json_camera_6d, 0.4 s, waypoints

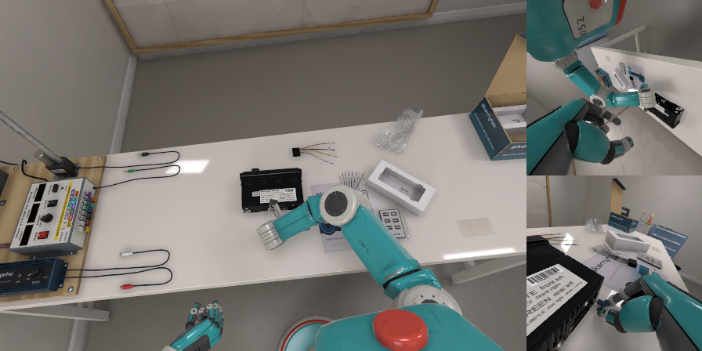R 108 108 832, 7 -11 99, 99 -14 -9, 0, tips 11 24 82, 11 34 83, 4 29 45, -6 28 39, -14 27 36. L -95 219 483, -13 -46 88, -99 8 -11, 10, tips 9 -17 82, 10 -45 83, 4 -29 49, -6 -27 44, -14 -25 40. Camera 808, -7 -49 -87
{"right": {"position": [0.108, 0.108, 0.832], "rotation": [-0.144, -0.984, -0.101, 0.987, -0.135, -0.089], "gripper": 0.000, "thumb": [0.011, 0.024, 0.082], "index": [0.011, 0.034, 0.083], "middle": [0.004, 0.029, 0.045], "ring": [-0.006, 0.028, 0.039], "little": [-0.014, 0.027, 0.036]}, "left": {"position": [-0.095, 0.219, 0.483], "rotation": [0.021, 0.887, 0.462, -0.991, 0.080, -0.108], "gripper": 0.010, "thumb": [0.009, -0.017, 0.082], "index": [0.010, -0.045, 0.083], "middle": [0.004, -0.029, 0.049], "ring": [-0.006, -0.027, 0.044], "little": [-0.014, -0.025, 0.040]}}

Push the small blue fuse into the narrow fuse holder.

{"right": {"position": [0.108, 0.104, 0.834], "rotation": [-0.168, -0.984, -0.065, 0.984, -0.163, -0.075], "gripper": 0.000, "thumb": [0.012, 0.033, 0.080], "index": [0.012, 0.028, 0.081], "middle": [0.004, 0.029, 0.045], "ring": [-0.006, 0.028, 0.039], "little": [-0.014, 0.027, 0.035]}, "left": {"position": [-0.095, 0.220, 0.483], "rotation": [0.022, 0.886, 0.462, -0.991, 0.080, -0.108], "gripper": 0.010, "thumb": [0.010, -0.017, 0.082], "index": [0.010, -0.045, 0.083], "middle": [0.004, -0.029, 0.049], "ring": [-0.006, -0.027, 0.044], "little": [-0.014, -0.025, 0.040]}}
